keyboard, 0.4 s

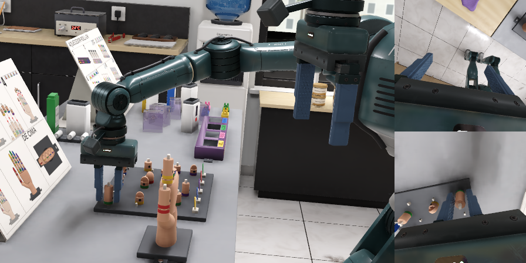R -156 483 1207, 0 100 0, -100 0 6, 27. L 164 181 739, 0 100 0, -19 0 98, 110. Base. Camera 512, 2 27 96, 100 -7 0

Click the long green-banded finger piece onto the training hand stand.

R> r2 x26
